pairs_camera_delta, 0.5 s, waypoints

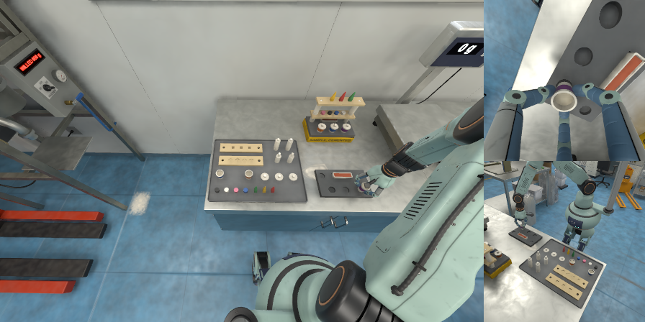R 554 116 777, 0 52 85, 2 -85 52, 30, tips 0 -24 146, 20 11 146, -18 10 146. Base. Camera 782, 0 -52 -85

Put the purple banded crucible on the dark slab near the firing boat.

position x=-1 y=+4 z=+5 rotation rx=-0.5 ry=+0.5 rz=-0.3 grip=-15 thumb thumb_x=+0 thumb_y=+7 thumb_z=-2 index index_x=-9 index_y=-6 index_z=-4 middle middle_x=+8 middle_y=-5 middle_z=-3
